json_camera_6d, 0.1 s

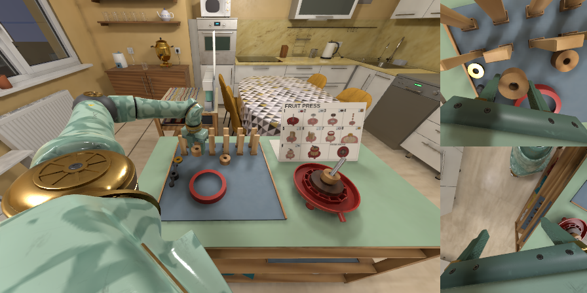R 414 201 50, 0 77 64, -65 -49 59, 110. L -111 17 709, 0 77 64, 92 25 -29, 55. Base. Head 50 40. Camera 565, 0 -77 -64
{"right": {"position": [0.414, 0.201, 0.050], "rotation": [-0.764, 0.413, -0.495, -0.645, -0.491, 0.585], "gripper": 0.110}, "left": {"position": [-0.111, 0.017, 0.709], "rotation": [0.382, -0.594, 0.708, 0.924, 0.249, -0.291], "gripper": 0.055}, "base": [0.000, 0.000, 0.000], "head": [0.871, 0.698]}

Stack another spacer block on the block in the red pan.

{"right": {"position": [0.413, 0.201, 0.050], "rotation": [-0.764, 0.413, -0.495, -0.645, -0.491, 0.585], "gripper": 0.110}, "left": {"position": [-0.111, 0.017, 0.709], "rotation": [0.382, -0.594, 0.708, 0.924, 0.249, -0.291], "gripper": 0.045}, "base": [0.003, -0.003, 0.000], "head": [0.870, 0.698]}
